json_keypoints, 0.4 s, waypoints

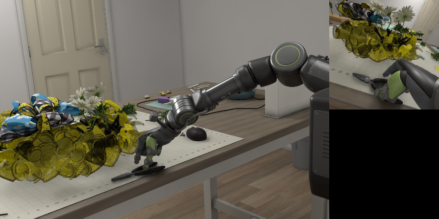R 643 106 953, 5 45 -89, 98 -17 -3, 29, tips 16 17 113, 18 74 113, 7 50 65, -12 47 58, -26 44 53. Camera -341 793 1415, 76 -61 -25, -64 -77 -7
{"arm": {"points": [636.8, 52.0, 1060.1, 618.9, 110.6, 954.2, 666.6, 102.2, 952.5], "thumb": [16.5, 17.5, 113.5], "index": [17.8, 74.5, 113.3], "middle": [6.5, 49.9, 64.9], "ring": [-11.7, 46.8, 58.0], "little": [-25.6, 44.3, 53.3]}}

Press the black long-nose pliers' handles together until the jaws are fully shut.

{"arm": {"points": [607.2, 22.8, 1103.5, 575.8, 99.2, 1007.9, 653.8, 85.8, 1004.4], "thumb": [16.5, -1.9, 113.6], "index": [17.1, 99.5, 109.8], "middle": [6.5, 49.9, 69.5], "ring": [-11.6, 45.9, 63.5], "little": [-25.6, 44.3, 56.8]}}
